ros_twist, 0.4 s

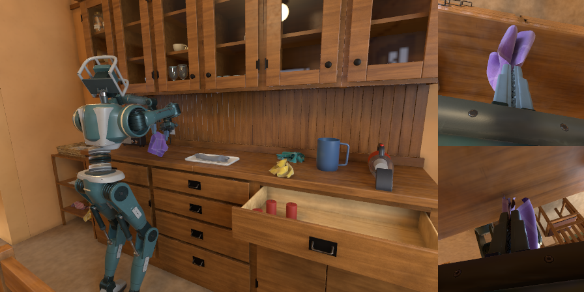R 469 -35 311, -41 -18 -89, 3 -98 18, 3. L 359 -35 376, 0 0 -100, 6 100 0, 2. Base. Camera -851 -1266 599, 85 50 -20, 50 -87 -3

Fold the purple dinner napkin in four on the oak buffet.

right_twist: {linear: {x: 0.000, y: 0.000, z: 0.000}, angular: {x: 0.00, y: 0.00, z: 0.00}}
right_gripper: {position: 0.003}
left_twist: {linear: {x: 0.000, y: 0.000, z: 0.000}, angular: {x: 0.00, y: 0.00, z: 0.00}}
left_gripper: {position: 0.000}
cmd_vel: {linear: {x: 0.000, y: 0.000}, angular: {z: 0.000}}
